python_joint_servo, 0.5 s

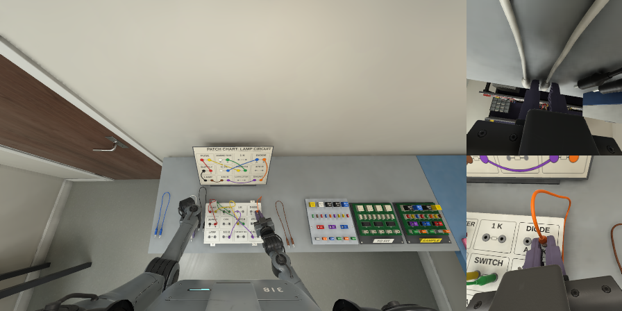R joints -39 9 -21 91 10 -9 -1, 227 -141 72, 65 17 -74, 26 -97 1, 10. L joints -6 -2 -9 54 47 -96 -39, 116 241 18, -73 0 -69, 0 -100 0, 17. Torso joints 729. Base. Head 0 69. Camera 216 0 1016, 36 0 -93, 0 -100 0
right.servo_j([-0.680, 0.158, -0.367, 1.595, 0.170, -0.156, -0.021])
right.gripper.move(0.010)
left.servo_j([-0.108, -0.030, -0.160, 0.941, 0.829, -1.680, -0.681])
left.gripper.move(0.017)
torso.move(0.729)
base.move(0.000, 0.000, 0.000)
head.move(-0.001, 1.200)

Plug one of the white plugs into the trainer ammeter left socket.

right.servo_j([-0.664, 0.151, -0.367, 1.548, 0.168, -0.136, -0.017])
right.gripper.move(0.000)
left.servo_j([-0.112, -0.028, -0.164, 0.947, 0.832, -1.685, -0.682])
